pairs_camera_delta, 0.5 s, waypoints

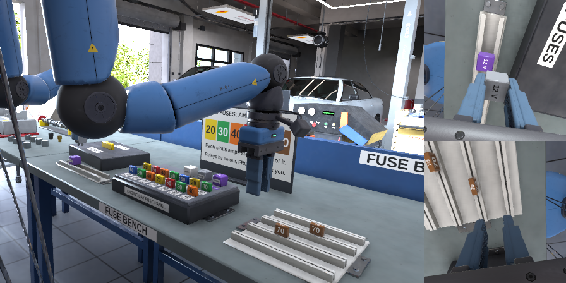R 93 91 640, -5 98 17, -65 10 -75, 24. L -460 -20 1105, -6 98 18, 65 -10 75, 29. Base. Camera 1176, 5 -98 -18

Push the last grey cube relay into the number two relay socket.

R: position x=+0 y=+0 z=+0 | L: position x=+175 y=+16 z=-76 rotation rx=-0.3 ry=+0.0 rz=-0.3 grip=-29 | base forward=+0 left=+0 turn_left=+0.0
